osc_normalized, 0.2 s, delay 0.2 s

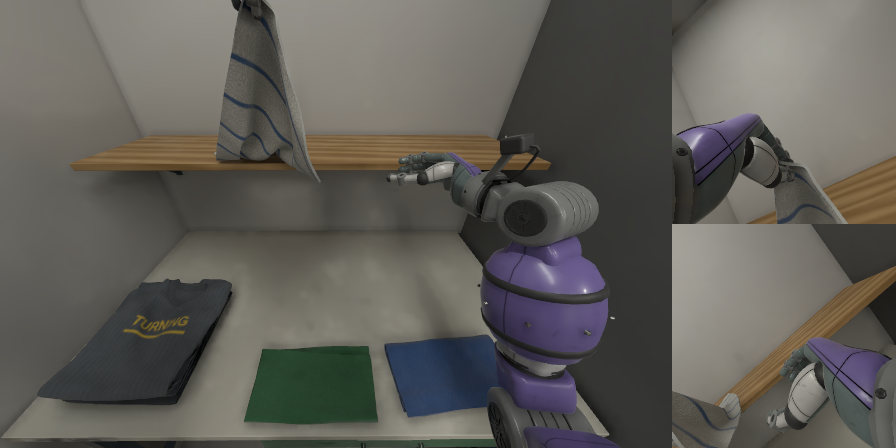R 501 -123 1296, 49 84 -21, 87 -49 6, 53, tips 15 12 124, 21 81 125, 4 81 126, -13 82 122. L 545 116 1536, 72 1 -69, -69 -10 -72, 0, tips 15 -37 125, 21 -52 126, 3 -48 125, -12 -47 122. Base. Head 0 34. Camera 93 0 1452, 83 0 -56, 0 -100 0

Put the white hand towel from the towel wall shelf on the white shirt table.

[-0.051, 0.126, 0.005, -0.058, -0.092, -0.097, -0.12, 0.000, 0.000, 0.000, 0.000, 0.000, 0.000, 0.000, 0.000, 0.000, 0.000, 0.000, 0.000, 0.000, 0.000, 0.000, 0.000, 0.000, 0.000, 1.00, 0.000, 0.000, 0.000, 0.000, 0.000, 0.000, 0.000, 0.000, 0.000, 0.000, 0.000, 0.000, 0.000, 0.000, 0.000, 0.000, 0.000]
